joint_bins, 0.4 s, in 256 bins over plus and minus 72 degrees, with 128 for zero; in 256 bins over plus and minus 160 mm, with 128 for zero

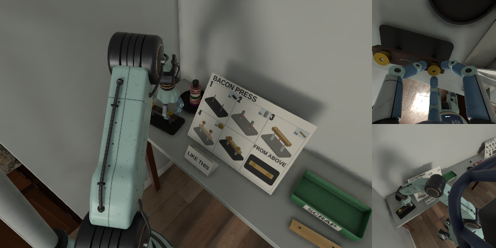R joints -18 39 86 -3 48 134, 526 178 84, 0 0 -100, -40 -91 0, 35, tips 0 -26 147, 22 12 147, -22 13 147. Torso joints 283. Base. Camera -71 -189 811, 59 29 -76, 43 -90 -1

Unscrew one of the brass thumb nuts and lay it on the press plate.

128 128 128 128 128 185 63 128 128 128 128 128 128 128 128 128 128 128 128 128
